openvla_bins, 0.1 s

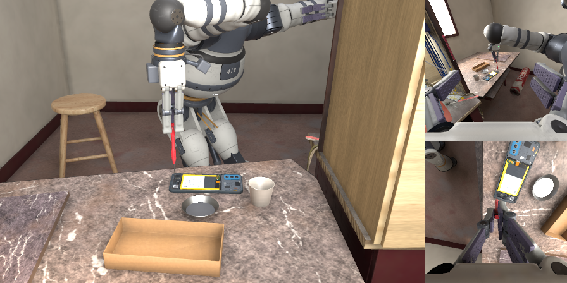R -89 -38 862, 0 91 42, 26 41 -88, 5. L 311 -368 1129, -75 33 -57, -65 -18 74, 120. Camera 461, 1 -91 -42

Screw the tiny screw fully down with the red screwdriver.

128 128 127 128 90 111 15 128 128 128 128 128 128 255
